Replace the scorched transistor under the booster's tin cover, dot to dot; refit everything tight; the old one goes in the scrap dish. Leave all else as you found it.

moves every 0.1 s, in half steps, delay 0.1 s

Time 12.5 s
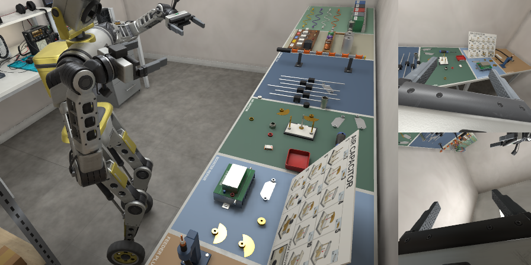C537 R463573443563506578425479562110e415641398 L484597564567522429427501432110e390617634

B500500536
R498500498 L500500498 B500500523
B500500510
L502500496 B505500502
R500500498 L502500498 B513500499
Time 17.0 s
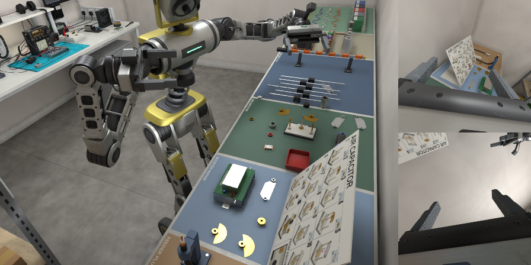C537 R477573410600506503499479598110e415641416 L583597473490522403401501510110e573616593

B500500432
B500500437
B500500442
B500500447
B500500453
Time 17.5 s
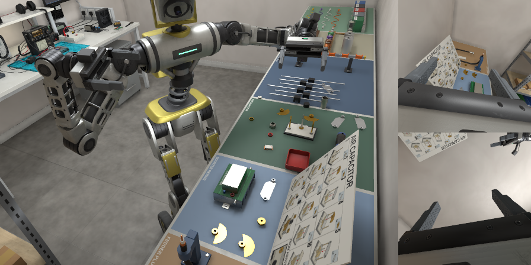C537 R450573411597506478523479595110e390641433 L568597446467522408406501534110e588616564

B500500460
R502500500 B500500468
L502500502 B500500475
B500500482
R502500500500498500500 B500500490
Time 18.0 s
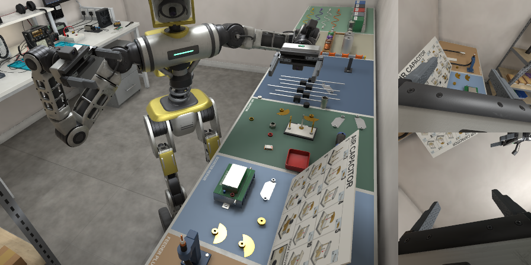C537 R437573414594506466535479591110e379641445 L558596434455522413411501546110e593616546

hold
hold
hold
hold
L488520497506500498495
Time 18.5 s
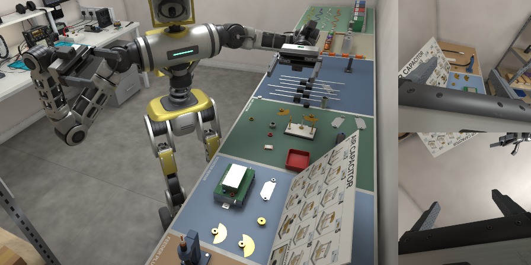C537 R436573415594506465535479591110e377641446 L557597433454522414412501547110e594616544

L476542494512500495485
L463564491517500491500
L455584490523498488492
L449596490525498486500
L447600490525498488494
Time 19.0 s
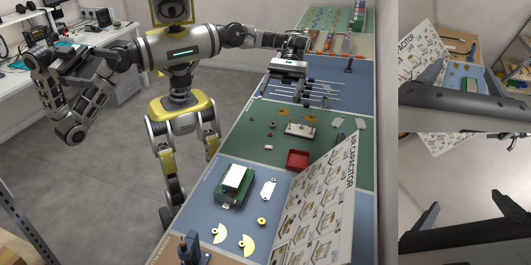C537 R436573415594506465535479591110e377641446 L546616431458541419411500547087e595615539

L447602490527498488500
L447602492527498486496
L448600492525498486500
L450600494523498488500
L452600496523498488500
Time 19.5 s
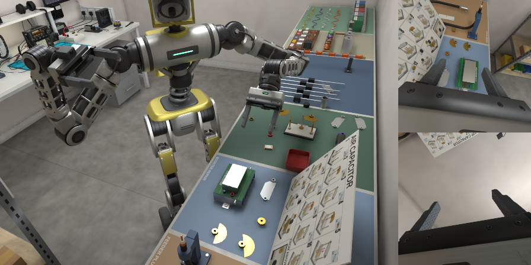C537 R436573415594506465535479591110e377641446 L532644428465563431411500545077e589632523

L452600496523498488500
L456588496521498490500
L464574497517498491500
L474554500513500493500
L482536501508500497500
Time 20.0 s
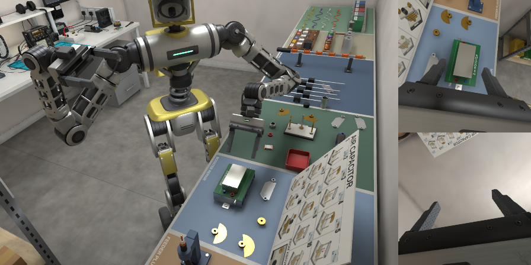C537 R436573415594506465535479591110e377641446 L521666427472577443410500544077e580643513

L492518499
hold
hold
hold
L497516490
L492534477
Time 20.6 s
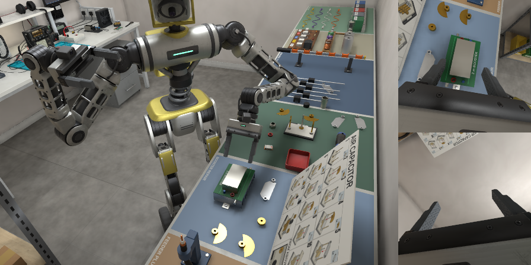C537 R436573415594506465535479591110e377641446 L520669427473578444410500543077e579644512

L488540473
L490536473
L490532477
L492528479
L491526481
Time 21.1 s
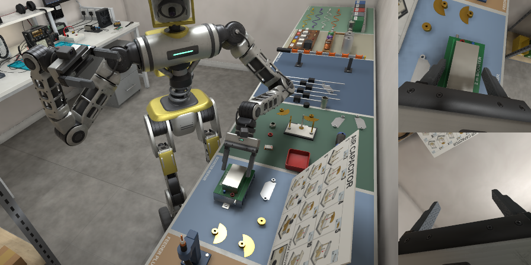C537 R436573415594506465535479591110e377641446 L517679420473578444410500544077e573649508

L493522485
L497512492
L498502498500500500460
L500500500500500500460
L500500500500500500460
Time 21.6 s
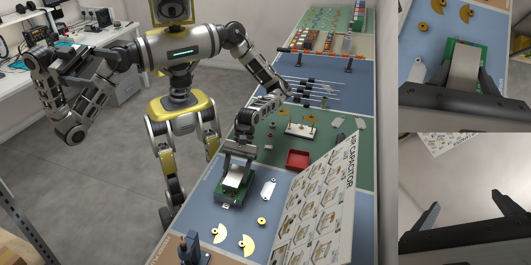C537 R436573415594506465535479591110e377641446 L516682417473578444410500544053e571650507

L498500500500500500490
L498500500500500500490
L498500500500500500490
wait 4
L498484500
L498470500
L498454500
L502458502
L505468506500502500500
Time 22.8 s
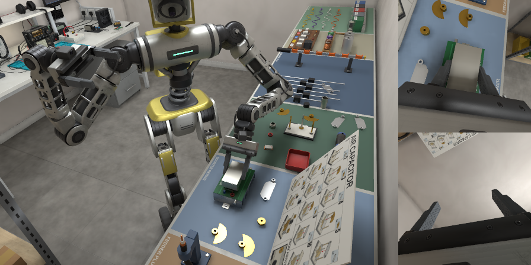C537 R436573415594506465535479591110e377641446 L516677418473578444410500544054e572648506

L510474519502506500500
L522486546502514498500
L534500571502522496500
L541508590502528498500
L544512602504530500500
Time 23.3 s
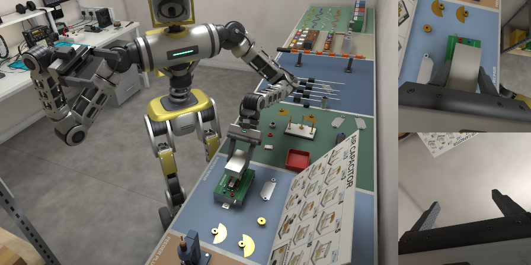C537 R436573415594506465535479591110e377641446 L522672430467580449416501555053e583640518

L541514608502530500500
L537516609502530500500
L529520611502528500500
L525524612500524500500
L521526614500522502500
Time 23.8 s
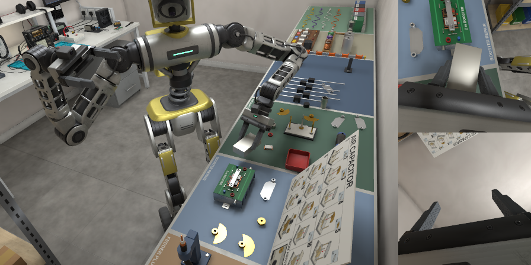C537 R436573415594506465535479591110e377641446 L531676457456580460432500574053e592623540

L519526612500522502500
L517524608498522502500
L516524602498520502500
L515524584498516502500
L513522563500512502500
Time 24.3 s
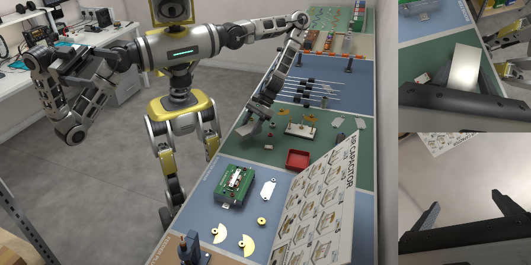C537 R436573415594506465535479591110e377641446 L537684489447579469449500586053e594591552

L507524539500508500500
L502526520500506500500
L499526508
L500526502
L500516500
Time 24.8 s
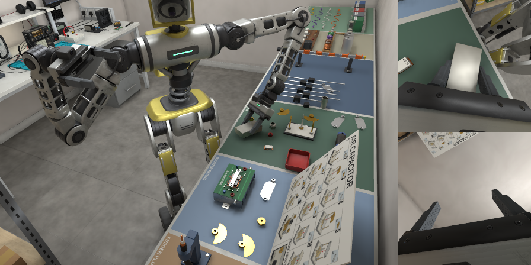C537 R436573415594506465535479591110e377641446 L538691497445578472454500589053e594594552

hold
hold
hold
L500502500500500500523
hold
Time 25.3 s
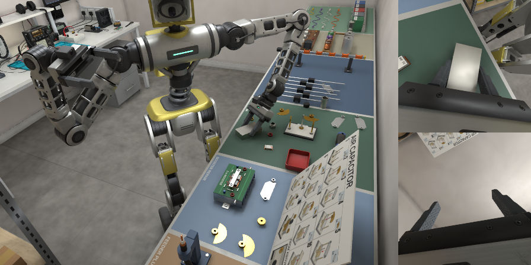C537 R436573415594506465535479591110e377641446 L538692497445578472454500589053e594595552

hold
hold
L504488502
L513468507
L526454504500498500497
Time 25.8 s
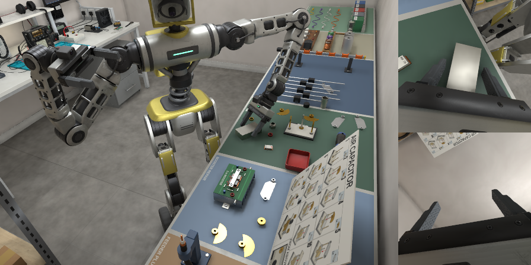C537 R436573415594506465535479591110e377641446 L539690497445578472454500589076e594594552

L537448495
L552450478500494500492
L574456456500488498500
L587460439500486498491
L592460435500484500500
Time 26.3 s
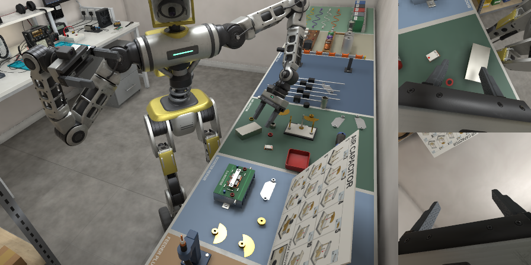C537 R436573415594506465535479591110e377641446 L556676489448579468447500585056e591579555

L592462433498484500492
L592464433498484500500
L595470438498482500492
L601480440498480500500
L605494446498476502495
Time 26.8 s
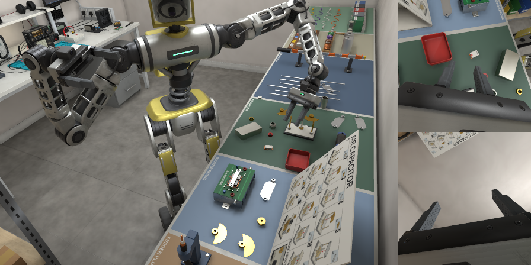C537 R436573415594506465535479591110e377641446 L580667473453578459435501576040e592583555

L608506453498474502500
L610520461496474502497
L609536469496472504500
L600544478496474504500
L588548485496476502500
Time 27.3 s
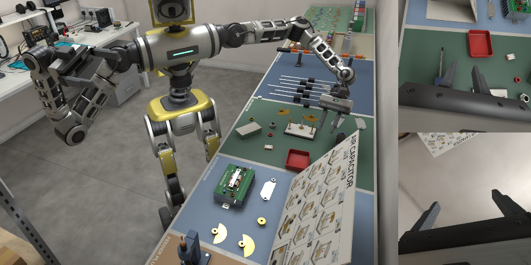C537 R436573415594506465535479591110e377641446 L612673462463575446418500557032e595605547

L569544492496480502500
L546532498496486502500
L528520498498492500500
hold
L502502500
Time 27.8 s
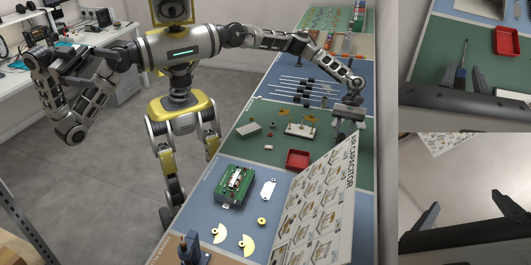C537 R436573415594506465535479591110e377641446 L623680460468573440412500547032e595614543

hold
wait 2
L495516490
L490532479
L486536473498498502500
L488534473
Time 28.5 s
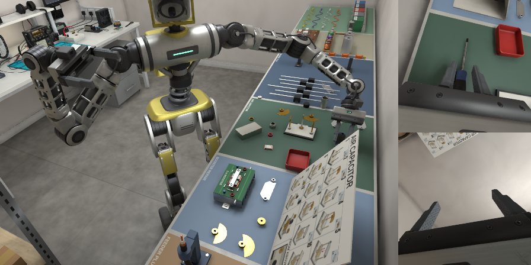C537 R436573415594506465535479591110e377641446 L622685457468573440412500547032e594618540

L488530477
L488526479
L491522481
L491520483
hold
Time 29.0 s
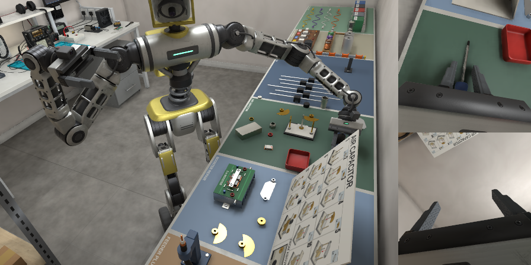C537 R436573415594506465535479591110e377641446 L619692452468572439411500546032e593623535

L498502498500500500468
L500500500
hold
hold
hold
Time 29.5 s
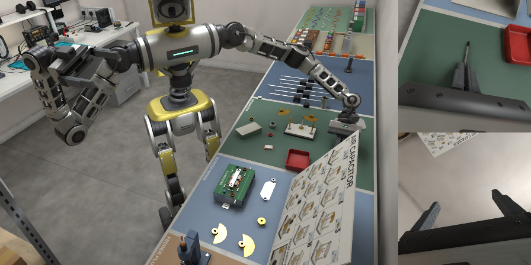C537 R436573415594506465535479591110e377641446 L618693451468572439411500546005e593624534

hold
L500482500
R502498500500500502496 L498462498
R510494499498500504500 L490446495504494504500
R522488498495500510489 L479440490507488511500
R538478497493500517500 L461428481511480517500
R552470496490500523491 L448418474514472523500
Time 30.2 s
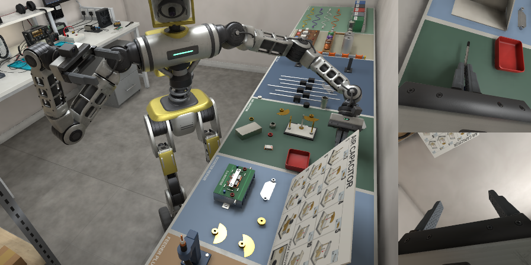C537 R438572414593509465536482592097e375637445 L616683450468573439409495542005e594618538

R560466497488500525500 L440410471518466526500
R560466497488500525491e442372499 L440412471518466526500
R546472496488500521500e453380512 L452428476514472523500
R533480495493500515500e484418499 L463446483510480519500
R528482496495498512500e516454471 L467454485509482515500
